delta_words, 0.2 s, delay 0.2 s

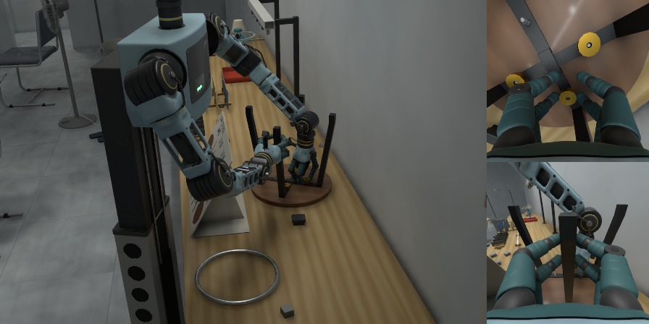R 69 775 1642, 36 0 93, 93 0 -36, 15, tips 19 -15 130, 19 16 130, -19 16 130, -19 -15 130. L 164 981 1771, -7 100 7, 74 0 67, 23, tips 19 20 131, 19 -19 131, -19 -21 131, -19 21 131. Base. Camera 1025, -2 46 89, 100 5 0

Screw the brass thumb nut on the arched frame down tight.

R left 1 tipaway 0 close 15t500507498i500483493m500483493r500516493 L left 7 near 16 ccw 59 close 1t500498500i500502500m500503500r500498500 B500500500
